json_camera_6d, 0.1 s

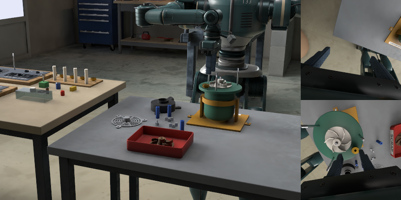R 239 -120 1685, -1 96 29, -42 26 -87, 44. L 684 -208 1677, 0 96 29, -97 -7 23, 110. Base. Camera 599, 0 -96 -29
{"right": {"position": [0.239, -0.120, 1.685], "rotation": [0.909, 0.127, -0.396, -0.416, 0.263, -0.871], "gripper": 0.044}, "left": {"position": [0.684, -0.208, 1.677], "rotation": [-0.241, 0.281, -0.929, -0.971, -0.072, 0.230], "gripper": 0.110}, "base": [0.000, 0.000, 0.000]}

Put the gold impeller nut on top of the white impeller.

{"right": {"position": [0.228, -0.109, 1.684], "rotation": [0.996, 0.032, -0.083, -0.088, 0.289, -0.953], "gripper": 0.044}, "left": {"position": [0.684, -0.208, 1.677], "rotation": [-0.241, 0.281, -0.929, -0.971, -0.072, 0.230], "gripper": 0.110}, "base": [0.000, 0.000, 0.000]}
